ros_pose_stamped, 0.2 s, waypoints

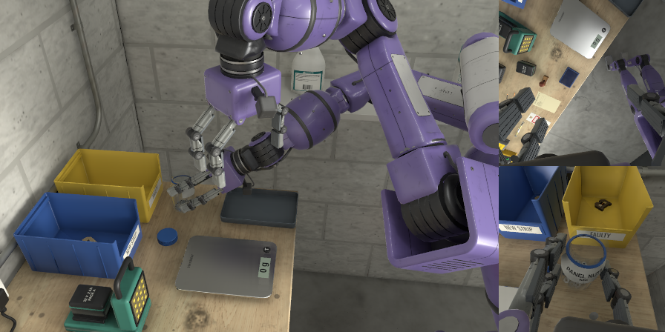R 656 388 86, 53 65 -54, 68 -71 -18, 59. L 331 432 391, 0 0 -100, 0 -100 0, 128. Camera -164 794 836, 64 -48 -60, -61 -79 -1
right_pose: {position: {x: 0.6558, y: 0.3877, z: 0.0864}, orientation: {x: -0.828, y: -0.289, z: -0.409, w: 0.252}}
right_gripper: {position: 0.0585}
left_pose: {position: {x: 0.3308, y: 0.4323, z: 0.3909}, orientation: {x: 1.000, y: 0.001, z: 0.000, w: 0.000}}
left_gripper: {position: 0.1280}

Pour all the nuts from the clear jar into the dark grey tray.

right_pose: {position: {x: 0.6116, y: 0.3537, z: 0.0937}, orientation: {x: -0.832, y: -0.272, z: -0.320, w: 0.362}}
right_gripper: {position: 0.0536}
left_pose: {position: {x: 0.3306, y: 0.4324, z: 0.3910}, orientation: {x: 1.000, y: 0.000, z: 0.000, w: 0.000}}
